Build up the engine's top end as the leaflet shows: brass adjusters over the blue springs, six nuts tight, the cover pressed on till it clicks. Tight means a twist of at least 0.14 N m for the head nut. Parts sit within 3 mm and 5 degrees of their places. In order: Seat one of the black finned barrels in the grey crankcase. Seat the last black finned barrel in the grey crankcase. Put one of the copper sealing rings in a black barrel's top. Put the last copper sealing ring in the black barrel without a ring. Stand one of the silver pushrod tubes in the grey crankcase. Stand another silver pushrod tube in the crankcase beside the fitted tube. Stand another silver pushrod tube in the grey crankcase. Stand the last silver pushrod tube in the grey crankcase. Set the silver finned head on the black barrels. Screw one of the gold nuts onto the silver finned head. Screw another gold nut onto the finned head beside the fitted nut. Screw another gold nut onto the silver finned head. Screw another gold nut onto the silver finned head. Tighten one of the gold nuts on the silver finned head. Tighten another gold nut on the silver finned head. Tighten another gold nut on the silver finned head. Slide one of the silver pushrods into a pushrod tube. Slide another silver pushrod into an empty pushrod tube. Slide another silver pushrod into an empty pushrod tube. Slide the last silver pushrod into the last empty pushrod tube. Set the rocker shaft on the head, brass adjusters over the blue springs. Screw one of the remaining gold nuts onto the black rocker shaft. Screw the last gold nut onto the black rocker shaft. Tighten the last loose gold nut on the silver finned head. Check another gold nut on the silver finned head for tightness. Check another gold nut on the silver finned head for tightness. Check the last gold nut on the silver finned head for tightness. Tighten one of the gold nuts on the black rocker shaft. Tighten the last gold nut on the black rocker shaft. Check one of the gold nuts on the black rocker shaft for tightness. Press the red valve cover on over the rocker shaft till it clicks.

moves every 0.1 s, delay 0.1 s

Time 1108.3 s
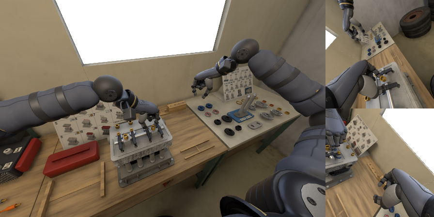C539 R545568361500600499425501566014t515526624i515567625m506544574r490540566l479539559e620553301 L490584325500600500416500446011t514470624i515432626m506456574r490460566l479461560e399543275 E477539

L518499502500498500500
L504500517500497500500
L489501523500497500500
L480501512500497500500
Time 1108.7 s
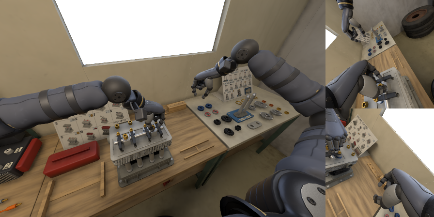C539 R545568361500600499425500566014t515526624i515567625m506544574r490540566l479539559e620553302 L494584327500600499418500443012t521473625i515436625m506456574r490460566l479461560e402541279 E477539

L479501498500497500500t491495499
L496500483500498500500t496495498
L512499478500498500500t499499499e501489498
L521500488500498500500
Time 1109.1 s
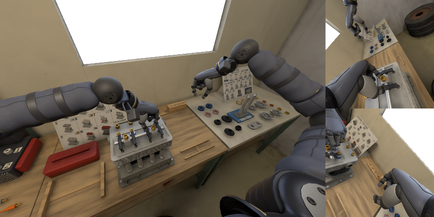C539 R545568361500600499425501566014t515526624i515567625m506544574r490540566l479539559e621553301 L490584325500600500420500439011t514470624i514431626m506456574r490460566l479461560e399541275 E477539

L518500504500497501500t501501501
L502500518500497500500
L486500522500497500500
L479500510500497500500
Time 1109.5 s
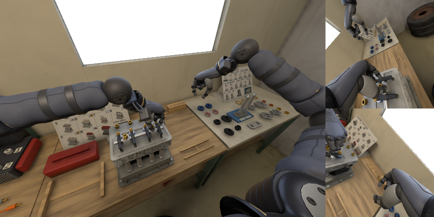C539 R545568361500600499425500566014t515526624i515567625m506544574r490540566l479539559e620553302 L494584327500600499423499436012t521473625i515436625m506456574r490460566l479461560e402539278 E477539

L480501496501497500500t491495498
L497501483500497500500
L514500479500497500500t499499500
L522500490500498500500
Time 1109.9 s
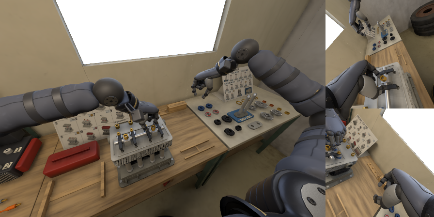C539 R545568361500600499425501566014t515526624i515567625m506544574r490540566l479539559e621553301 L490584325500600500426500432011t514470624i514431626m506456574r490460566l479461560e399539275 E477539

L518499506500498500500i501506499e516495510
L501499518500498500500t501500500i500501500e508498505
L485500520500497500500e497501498
L478501508500497500500
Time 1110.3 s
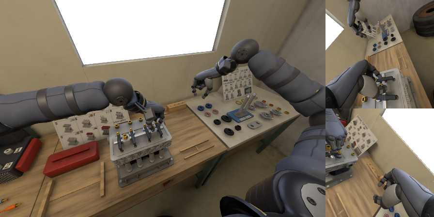C539 R545568361500600499425500566014t515526624i515567625m506544574r490540566l479539559e620553302 L494584327500600499428499430012t521473625i515436625m506456574r490460566l479461560e403537278 E477539

L480501494501497500500t491495499
L498500483500497500500t495496499
L515499481500497500500t499499500
L523500492500498500500
